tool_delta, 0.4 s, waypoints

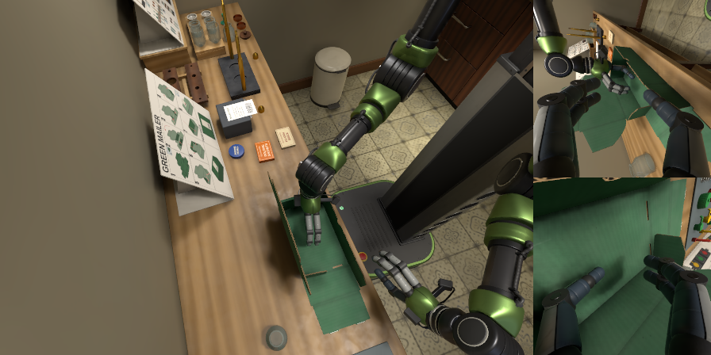R 102 802 235, 4 77 -63, 6 -64 -77, 54, tips 0 -33 144, 12 38 146, -12 37 146. L 256 695 118, -50 38 78, 20 93 -32, 60, tips 0 39 146, 12 -38 147, -12 -38 147. Base. Camera 1619, -3 88 47, 100 4 0

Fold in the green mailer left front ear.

R502496505499500500523t500477502i500500500m500500500 L499501499500500500501t500500500i500500500m500500500 B500500500
